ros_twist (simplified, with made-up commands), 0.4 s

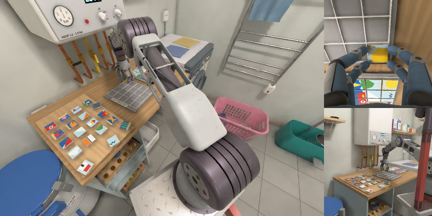R 1051 -24 837, 0 -1 -100, 89 45 0, 39, tips 18 -27 147, 18 27 147, -18 27 147, -18 -27 147. Base. Camera 291 148 1345, 56 -35 -75, -53 -85 0

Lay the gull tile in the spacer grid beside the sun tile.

twist: {linear: {x: -0.110, y: 0.019, z: 0.029}, angular: {x: 0.00, y: 0.00, z: -0.08}}
gripper: {position: 0.043}
thumb: {thumb_x: 0.000, thumb_y: 0.000, thumb_z: 0.000}
index: {index_x: 0.000, index_y: -0.003, index_z: 0.000}
middle: {middle_x: 0.000, middle_y: 0.000, middle_z: 0.000}
ring: {ring_x: 0.000, ring_y: 0.000, ring_z: 0.000}
cmd_vel: {linear: {x: 0.000, y: 0.000}, angular: {z: 0.000}}
